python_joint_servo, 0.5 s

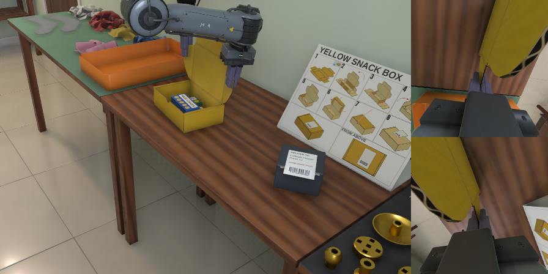R joints -7 -6 6 91 -61 -87 -25, 341 -147 162, -6 15 -99, 98 -18 -9, 6. L joints 16 29 -44 88 -75 -47 32, 340 151 161, -7 -15 -99, -99 -14 9, 6. Torso joints 682. Base. Camera -335 -1101 666, 45 73 -52, 86 -51 4
right.servo_j([-0.121, -0.108, 0.112, 1.596, -1.067, -1.514, -0.444])
right.gripper.move(0.006)
left.servo_j([0.286, 0.513, -0.765, 1.541, -1.306, -0.812, 0.561])
left.gripper.move(0.006)
torso.move(0.682)
base.move(0.000, 0.000, 0.000)

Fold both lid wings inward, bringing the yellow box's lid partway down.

right.servo_j([-0.272, 0.026, -0.137, 1.760, -0.641, -1.415, 0.001])
right.gripper.move(0.004)
left.servo_j([0.117, 0.477, -0.670, 1.678, -1.226, -1.019, 1.108])
left.gripper.move(0.003)
